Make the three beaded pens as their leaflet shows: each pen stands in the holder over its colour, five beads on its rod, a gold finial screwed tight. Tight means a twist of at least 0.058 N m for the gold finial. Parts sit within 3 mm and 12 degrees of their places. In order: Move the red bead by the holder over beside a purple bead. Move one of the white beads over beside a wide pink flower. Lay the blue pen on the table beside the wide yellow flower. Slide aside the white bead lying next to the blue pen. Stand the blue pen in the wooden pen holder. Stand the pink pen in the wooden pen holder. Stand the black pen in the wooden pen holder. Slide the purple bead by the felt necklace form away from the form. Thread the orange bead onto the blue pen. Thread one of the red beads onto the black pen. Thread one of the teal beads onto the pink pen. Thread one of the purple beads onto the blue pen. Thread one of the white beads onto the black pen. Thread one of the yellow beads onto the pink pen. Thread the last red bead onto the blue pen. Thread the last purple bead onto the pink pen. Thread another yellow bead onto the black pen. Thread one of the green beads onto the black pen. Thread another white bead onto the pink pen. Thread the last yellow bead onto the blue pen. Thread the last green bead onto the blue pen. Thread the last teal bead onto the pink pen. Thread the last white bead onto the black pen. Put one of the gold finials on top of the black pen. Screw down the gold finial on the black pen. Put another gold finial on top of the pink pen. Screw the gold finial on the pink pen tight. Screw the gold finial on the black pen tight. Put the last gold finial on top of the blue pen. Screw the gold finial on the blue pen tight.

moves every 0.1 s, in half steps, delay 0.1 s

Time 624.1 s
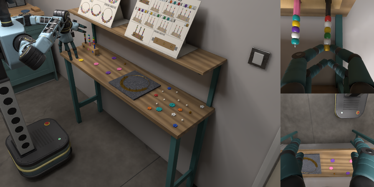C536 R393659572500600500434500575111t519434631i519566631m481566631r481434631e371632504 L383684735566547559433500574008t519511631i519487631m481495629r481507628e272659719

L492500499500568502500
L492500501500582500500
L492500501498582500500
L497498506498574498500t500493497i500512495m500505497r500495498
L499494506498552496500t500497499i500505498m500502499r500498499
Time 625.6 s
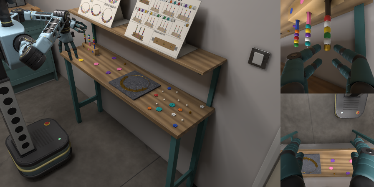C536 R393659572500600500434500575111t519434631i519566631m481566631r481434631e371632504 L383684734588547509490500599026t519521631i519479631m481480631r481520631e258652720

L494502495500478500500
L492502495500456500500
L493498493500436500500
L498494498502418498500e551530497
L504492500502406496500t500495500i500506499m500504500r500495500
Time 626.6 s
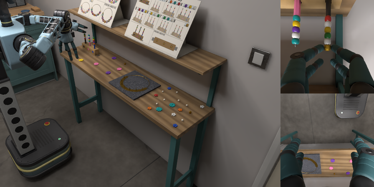C536 R393660572499600500434500575111t519434631i519566631m481566631r481434631e371632504 L382684734566547559434501575013t519514631i519486631m481484631r481514631e271658719

L498500500500502500500t499500500i500501500m500504500
L496500500500532502500t500501499m500504500
L494502501500564502500t500496498i500505498m500502499r500497499
L492500501500582502500t500492497i500510496m500506497r500492496e419466508
L494498503500582498500t500489496i500515494m500510495r500488494
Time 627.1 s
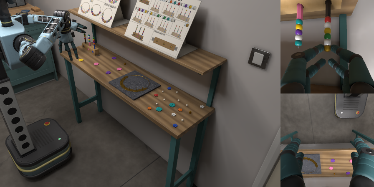C536 R393660572499600500434499575111t519434631i519566631m481566631r481434631e371632504 L382684734576548544450499586011t518513631i519486631m481489630r481509631e266658720

L498494504498574498500t500491497i500513495m500508497r500491496
L501492506498554496500t500497499i500506498m500501500r500499500
L501490506499532494500t500502500i500499500m500497501r500504502
Lt500504501i500497500m500495501r500506502
Lt500506500i500495500m500493501r500508501
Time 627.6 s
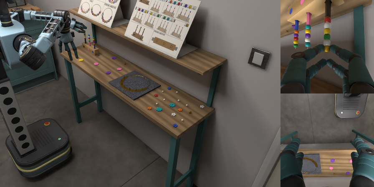C536 R393660572499600500434500575111t519434631i519566631m481566631r481434631e371632504 L383684734588547510488500599011t518513630i519486632m481491629r481507629e258651721

Lt500508500i500493499m500491501r500512501
Lt500506500m500492501r500510501
Li500497500
Li500499500r500504500
hold
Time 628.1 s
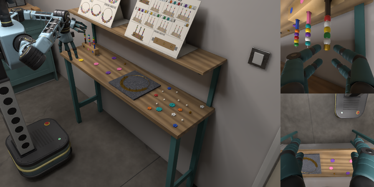C536 R393659572500600500434500575111t519434631i519566631m481566631r481434631e371632504 L383683734588547509490501599026t518521631i519479631m481481631r481519631e258650721

Lm500499500
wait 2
L496502496502478502500
L495502493502456502500
L495500493502438502500
L500494498502422498500
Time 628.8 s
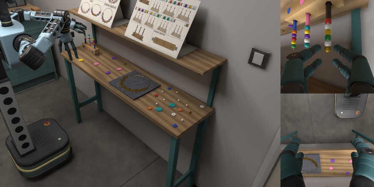C536 R393659572500600500434500575111t519434631i519566631m481566631r481434631e371632504 L382685734584549524472500596026t518521631i519479631m481480631r481521631e259653720

L504492500502408496500t500497500i500504500m500503500r500497500
L504490502503422494500t500496500i500505500m500504500r500496500
Lt500496500i500505500m500504500r500496500
L498494500t500496500i500505500m500504500r500496500
L496498498500492500500t500496500i500505500m500504500r500496500
